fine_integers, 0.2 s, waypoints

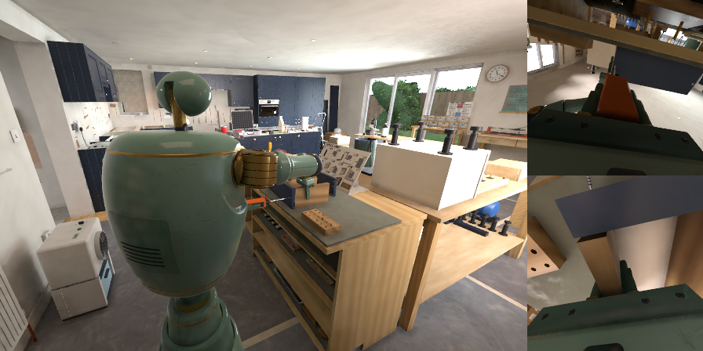R 635 -335 923, 10 -13 -99, 79 62 0, 18. L 455 -99 928, 61 -79 1, 79 61 0, 42. Base. Camera -514 -424 1431, 91 27 -32, 28 -96 -1
63524,-33518,92290,13050,26908,-1117,1806,45530,-9897,92781,7140,14404,-7180,4183,0,0,0

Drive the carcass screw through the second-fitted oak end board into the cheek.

63474,-33224,92512,12624,26968,-1105,87,45682,-10026,92816,7129,14379,-7187,3179,11,-4,-3
